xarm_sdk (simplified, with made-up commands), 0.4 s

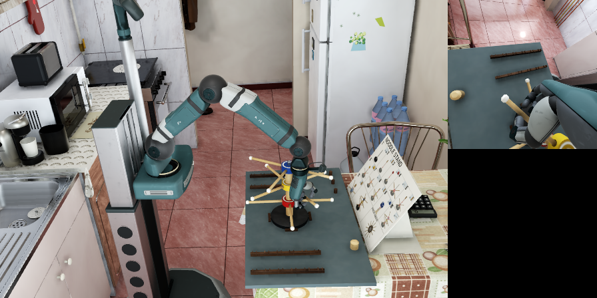R 621 -98 172, 49 35 -80, -65 -46 -60, 11, tips 17 28 106, 17 66 107, 7 44 74. Base. Camera 531 -1474 1192, -13 86 -50, 99 11 -8
arm.set_servo_cartesian([620.6, -98.5, 171.9, -143.1, 0.1, -54.7])
arm.set_gripper_position(102)
arm.move_thumb(17.4, 28.4, 106.3)
arm.move_index(17.4, 66.1, 107.5)
arm.move_middle(6.6, 43.7, 74.1)
base.move(0.0, 0.0, 0.0)

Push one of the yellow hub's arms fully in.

arm.set_servo_cartesian([621.2, -96.8, 169.9, -143.0, 0.0, -54.4])
arm.set_gripper_position(64)
arm.move_thumb(17.4, 33.4, 106.3)
arm.move_index(17.4, 61.1, 107.5)
arm.move_middle(6.6, 43.8, 74.2)
